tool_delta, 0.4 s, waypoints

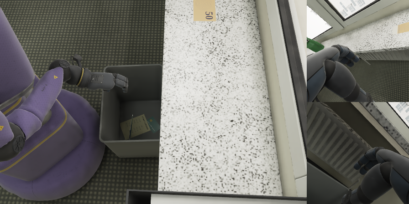R -167 836 435, 31 95 -2, 95 -31 -6, 55, tips 17 2 107, 26 73 107, 7 73 107. L -201 472 725, 0 100 0, -74 0 -67, 83, tips 17 11 104, 26 -92 107, 7 -92 107. Camera 1417, -4 91 41, 100 4 0

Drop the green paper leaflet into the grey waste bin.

R496503478500500500528t500487498i500519499m500519499 L500500500500500500500
